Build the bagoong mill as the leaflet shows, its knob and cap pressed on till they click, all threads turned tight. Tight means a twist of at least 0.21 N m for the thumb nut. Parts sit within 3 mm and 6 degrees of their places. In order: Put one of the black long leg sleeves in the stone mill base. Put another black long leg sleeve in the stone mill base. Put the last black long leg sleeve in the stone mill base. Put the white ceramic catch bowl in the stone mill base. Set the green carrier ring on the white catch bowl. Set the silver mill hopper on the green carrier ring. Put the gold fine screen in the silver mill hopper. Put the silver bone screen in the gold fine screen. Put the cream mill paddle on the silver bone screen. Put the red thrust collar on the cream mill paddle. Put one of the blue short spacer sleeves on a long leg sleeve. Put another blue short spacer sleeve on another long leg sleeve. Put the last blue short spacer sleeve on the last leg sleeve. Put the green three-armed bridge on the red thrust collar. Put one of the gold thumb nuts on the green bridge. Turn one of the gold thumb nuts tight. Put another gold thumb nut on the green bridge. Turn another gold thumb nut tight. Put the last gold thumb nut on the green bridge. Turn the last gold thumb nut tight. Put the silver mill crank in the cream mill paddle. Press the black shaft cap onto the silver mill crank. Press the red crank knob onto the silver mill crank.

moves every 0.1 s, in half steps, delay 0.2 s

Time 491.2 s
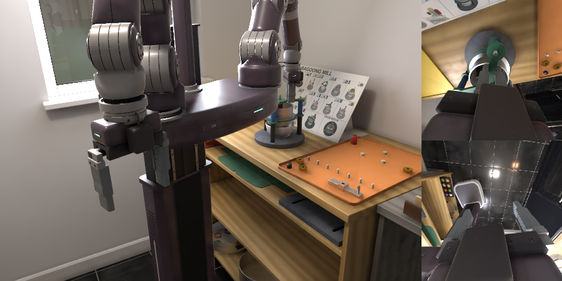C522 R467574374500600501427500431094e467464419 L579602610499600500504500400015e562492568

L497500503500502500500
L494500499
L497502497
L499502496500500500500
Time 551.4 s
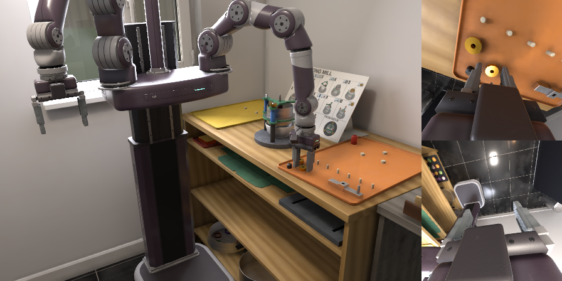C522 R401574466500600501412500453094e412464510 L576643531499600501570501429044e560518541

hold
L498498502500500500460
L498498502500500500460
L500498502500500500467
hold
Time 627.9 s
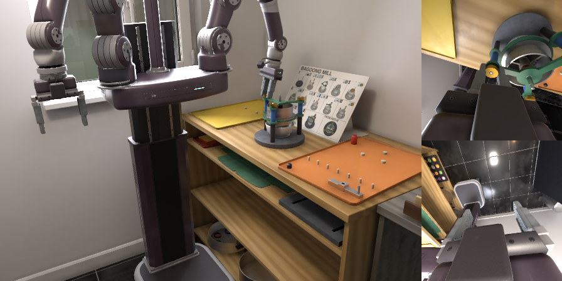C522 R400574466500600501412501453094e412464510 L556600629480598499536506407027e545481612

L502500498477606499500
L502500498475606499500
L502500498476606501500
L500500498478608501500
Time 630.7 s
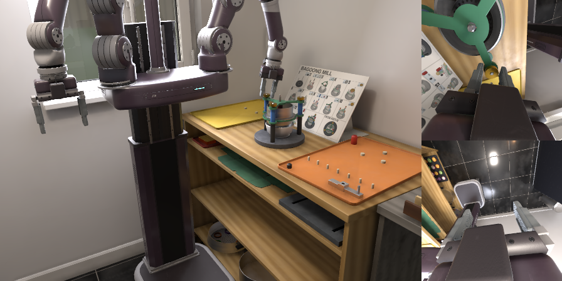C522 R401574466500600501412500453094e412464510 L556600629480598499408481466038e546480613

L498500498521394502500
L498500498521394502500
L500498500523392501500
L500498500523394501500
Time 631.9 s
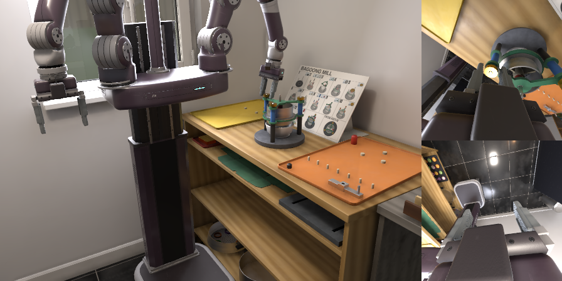C522 R400574466500600501412500453094e412464510 L556600629479598499591519462037e544481611

L500500500521392502500
L500500500521394502500
L498498500523394501500
L498496500522394499500
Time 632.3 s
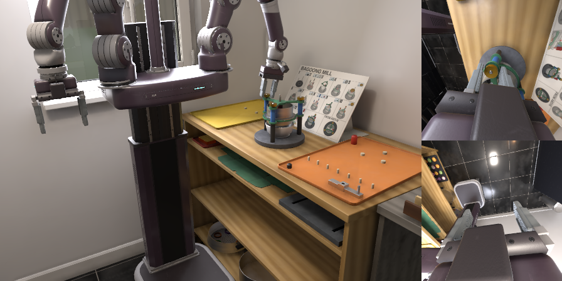C522 R401574466500600501412500453094e412464510 L556600629479598499588519543038e544482611

L500498498522394499500
L500498498520402500500
L498498500513440501500
L500500500504478501500
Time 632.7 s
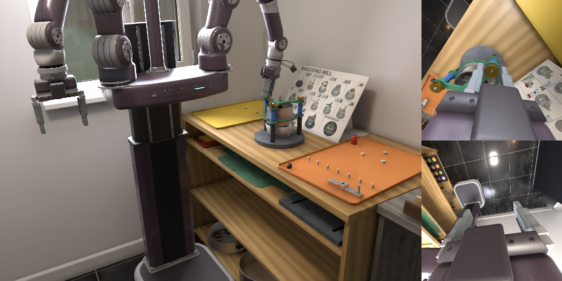C522 R401574466500600501412500453094e412464510 L556600629480598499530507595038e543482611

hold
L500498500500500500462
L498498500
hold
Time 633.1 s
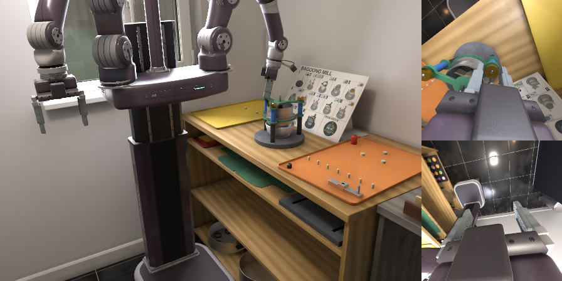C522 R401574466500600501412500453094e412464510 L556600629479598499520505598027e543482611

hold
L498498498498508498500
L498498498489546498500
L498498498482586500500
L498498498478604501500
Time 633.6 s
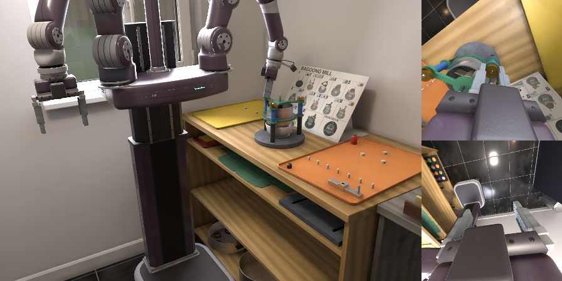C522 R401574466500600501412500453094e412464510 L556600629480598500535507593027e543482611

L498498500476606501500
L500500500476606501500
L500500500478608501500
L500500500480608500500
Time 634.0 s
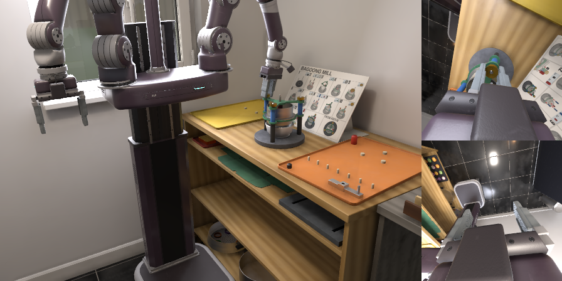C522 R401574466500600501412500453094e412464510 L556600629481598499587518547028e544481611

L500500500480606500500
L500500500478606501500
L500500500478606501500
L502500500478606501500
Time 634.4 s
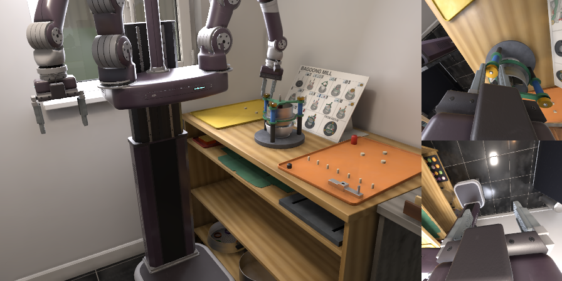C522 R400574466500600501412500453094e412464510 L556600629480598500592518465028e545481612

L502500500479606498500
L502500498479606496500
L502500498477608499500
L502500498478608501500
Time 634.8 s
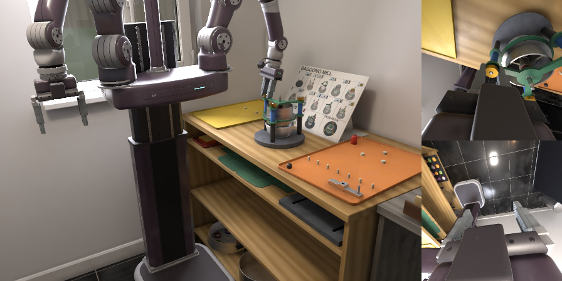C522 R400574466500600501412500453094e412464510 L556600629480598499537507407028e545481612

L502500498477606499500
L502500498475606499500
L500498498475604499500
L500498498477606499500
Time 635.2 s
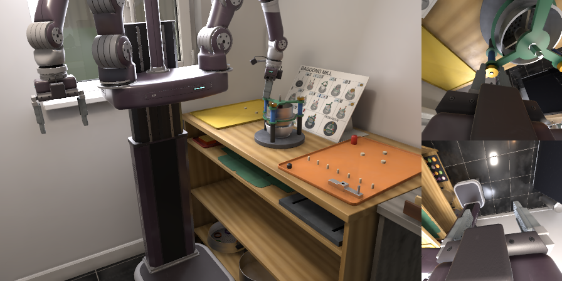C522 R400574466500600501412500453094e412464510 L556600629480598500448489415028e546480612

L500498498478606501500
L500498498478606501500
L500500498478608501500
L500500498478606501500
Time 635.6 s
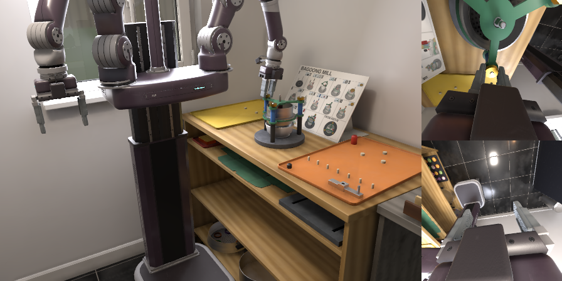C522 R401574466500600501412500453094e412464510 L556600629480598499403480483028e546480613

L500500498477606499500
L500500498479606498500
L500500498482598500500
L500500498487562499500
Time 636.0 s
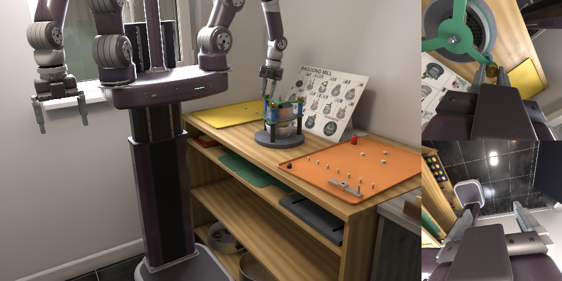C522 R401574466500600501412500453094e412464510 L556600629480598499417483553028e547480613

hold
L500500498498502500500
hold
L500500498500500500500
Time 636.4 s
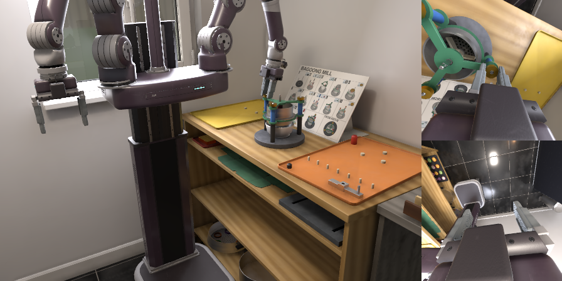C522 R401574466500600501412500453094e412464510 L556600629480598499442489581028e547480614

L500500498500500500510
hold
hold
hold
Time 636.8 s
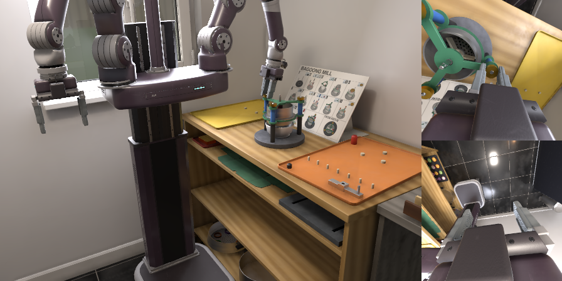C522 R400574466500600501412500453094e412464510 L556600629480598499442489581037e547480614

L500500498502492500500
L500500498508458500500
L500500498516420501500
L500500500521402502500
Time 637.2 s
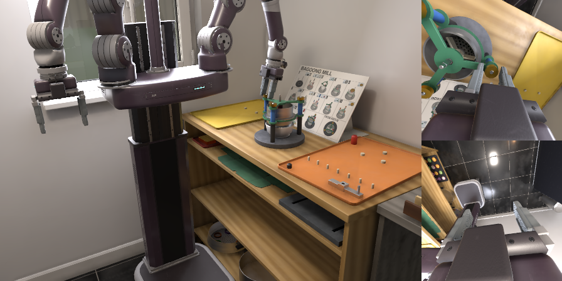C522 R400574466500600501412500453094e412464510 L556600629480598499437488577038e547480614

L500500500521400502500
L500500502521400502500
L498500502521400502500
L498500500521400502500
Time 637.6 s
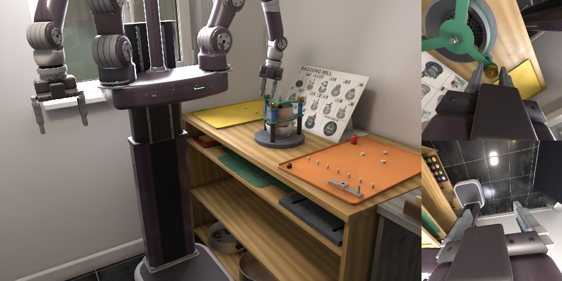C522 R400574466500600501412500453094e412464510 L556600629480598499403480512038e547480613

L500498498520402500500
L500498498520402500500
L500498498521400502500
L498500498519400502500
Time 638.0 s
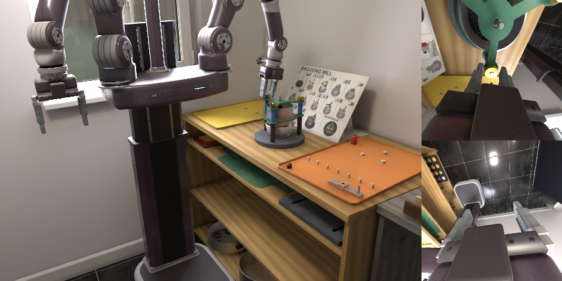C522 R401574466500600501412500453094e412464510 L556600629480598499429485431038e546480613

L500500500518400500500
L500498500520400500500
L500498500521402502500
L500498498521400502500
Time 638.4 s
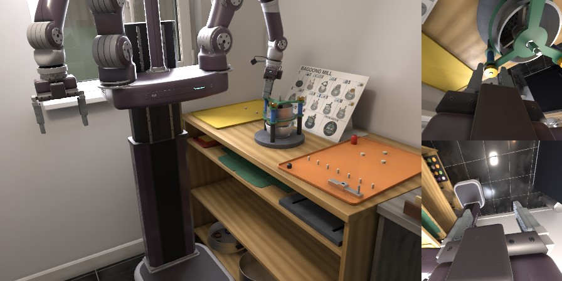C522 R401574466500600501412500453094e412464510 L556600629480598499488496401038e545481612

L500498498520400500500
L500500500520400500500
L500502502519400502500
L500500502518402500500
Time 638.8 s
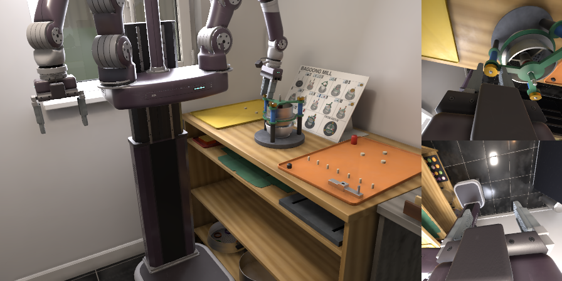C522 R400574466500600501412501453094e412464510 L556600629480598499568513428038e545481611

L500500502520402500500
L500500500521400502500
L500500500521400502500
L500498500521400502500
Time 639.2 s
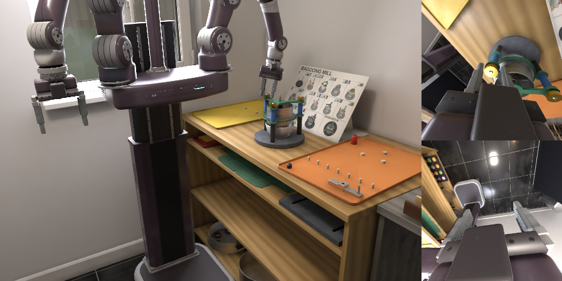C522 R401574466500600501412500453094e412464510 L556600629480598499597520487038e544482611

L500498500518408500500
L498500498512442499500
hold
L500498500500498500500
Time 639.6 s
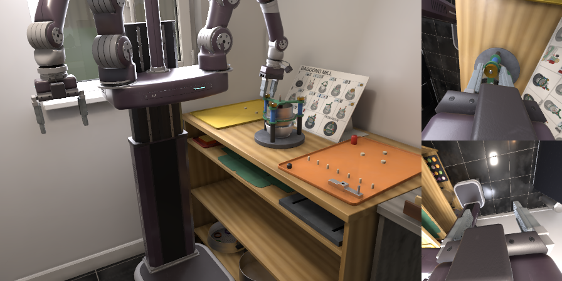C522 R401574466500600501412500453094e412464510 L556600629480598499581518556038e544482611

L500498500500500500462
hold
hold
hold
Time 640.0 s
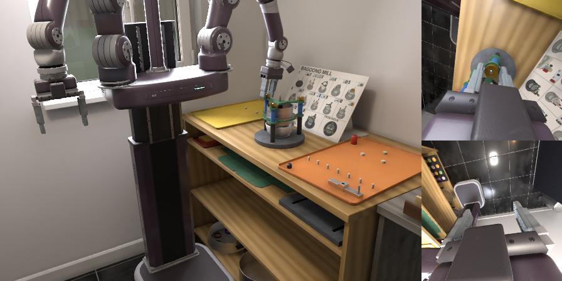C522 R401574466500600501412500453094e412464510 L556600629480598499579517559028e544482611

L500498500498508500500
L500498500492544500500
L500498498484582499500
L500498498480598500500
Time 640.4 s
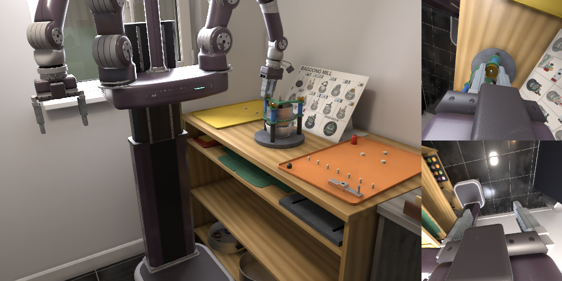C522 R401574466500600501412500453094e412464510 L556600629480598500591518538028e544482611

L500498498478600501500
L500500498478600501500
L500500498480600500500
L500500498480600500500
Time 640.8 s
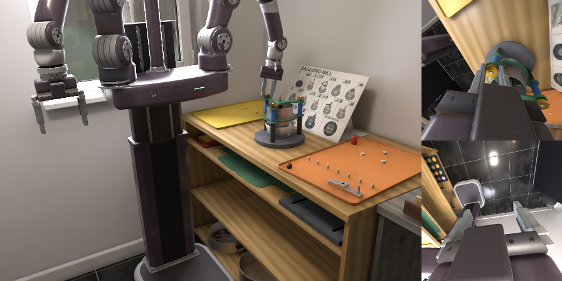C522 R400574466500600501412500453094e412464510 L556600629480598499591518462028e544481611

L500500498480602500500
L500500498479600498500
L500500498479600498500
L500500498480600500500
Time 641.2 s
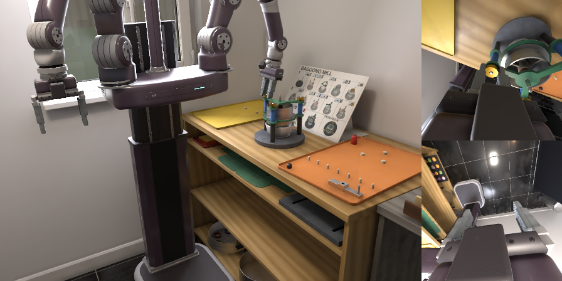C522 R401574466500600501412500453094e412464510 L556600629480598499546509411028e545481612

L500500498480602500500
L500498498477600499500
L500500498477600499500
L500500498478602501500
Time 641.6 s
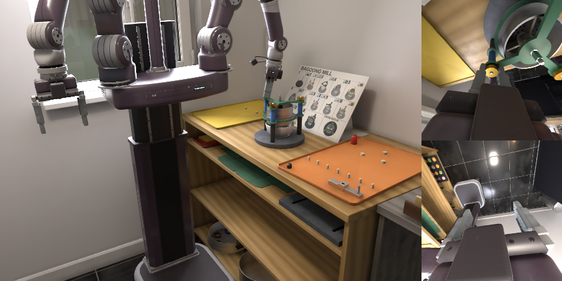C522 R401574466500600501412500453094e412464510 L556600629480598500471494405028e545481612

L499500496478602501500
L499500496478600501500
L500498498478602501500
L500498498478604501500
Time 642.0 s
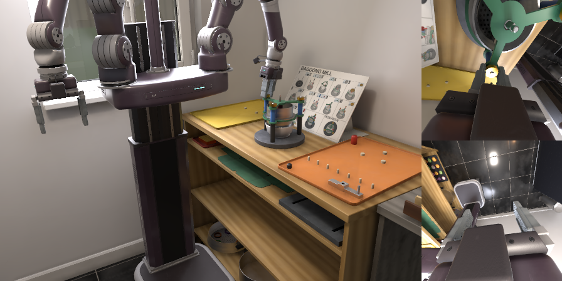C522 R401574466500600501412500453094e412464510 L556600629480598499413482454028e546480613

L498500498482598500500
L498500500489560498500
hold
L500500498498504500500
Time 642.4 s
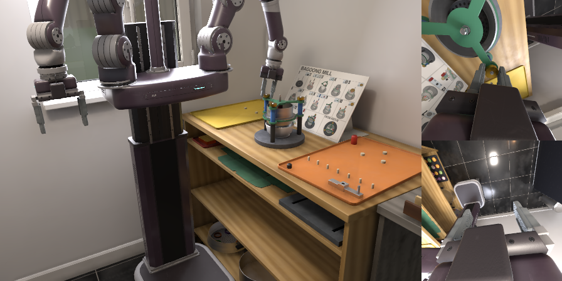C522 R401574466500600501412500453094e412464510 L556600629480598499403481517029e546480613

hold
hold
L500500498500498502512
hold
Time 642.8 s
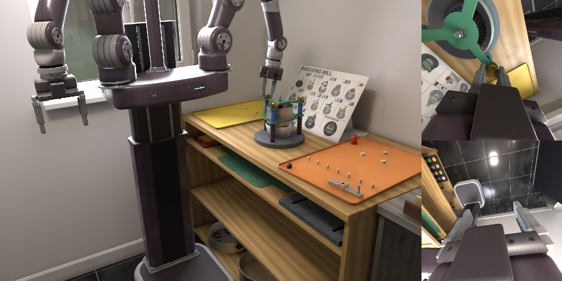C522 R401574466500600501412500453094e412464510 L556600629480598499404481519028e546480613

L500500500500500500500
hold
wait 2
L500500500500500492500
L500500500501500484500
